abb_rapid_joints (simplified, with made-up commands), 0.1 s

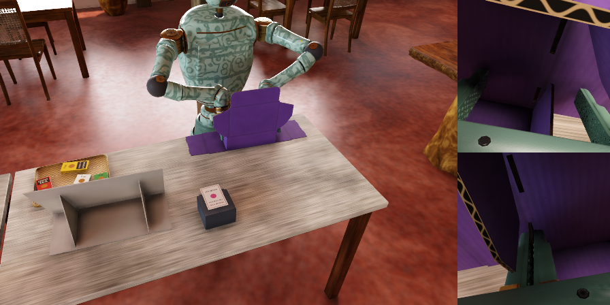R joints 87 32 -108 120 75 -94 134, 436 -117 32, 35 -5 -94, 15 99 1, 3. L joints 96 31 -122 118 64 -73 117, 458 114 23, 40 -7 -91, 15 99 -1, 97. Torso joints 287. Base. Camera 1662 -607 1020, -71 30 -63, 38 92 1
T_ROB_R: MoveAbsJ [86.9,31.9,-108.4,119.5,75.2,-94.2,134.2], v10, fine, tool0;
T_ROB_R: g_MoveTo 2.9;
T_ROB_L: MoveAbsJ [96.2,30.8,-121.5,117.5,63.6,-73.0,117.1], v10, fine, tool0;
T_ROB_L: g_MoveTo 97.3;
Set_torso [287.2];
Set_base [0.0,0.0,0.0];

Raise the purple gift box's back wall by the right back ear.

T_ROB_R: MoveAbsJ [86.3,32.3,-108.0,118.1,75.7,-92.0,131.9], v60, fine, tool0;
T_ROB_R: g_MoveTo 3.9;
T_ROB_L: MoveAbsJ [96.3,32.5,-121.7,117.8,63.0,-72.0,115.6], v80, fine, tool0;
T_ROB_L: g_MoveTo 95.3;
Set_base [0.0,0.1,0.0];
